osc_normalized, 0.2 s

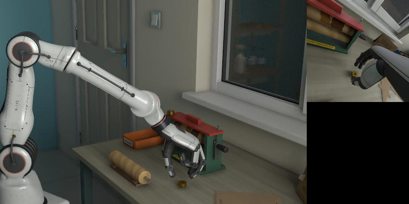R 437 -401 811, 0 0 -100, 68 -74 0, 44, tips 21 34 177, 33 99 178, 9 99 178, -14 56 93, -30 56 83. Base. Camera -837 -1188 1485, 78 56 -27, 58 -81 1

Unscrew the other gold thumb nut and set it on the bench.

[0.144, 0.127, 0.182, -0.002, -0.004, -0.026, 0.36, 0.000, 0.000, 0.000, 0.000, 0.000, 0.000, 0.000, 0.000, 0.000, 0.000, 0.000, 0.000, -0.003, -0.006, 0.007, 0.000, 0.000, 0.000]
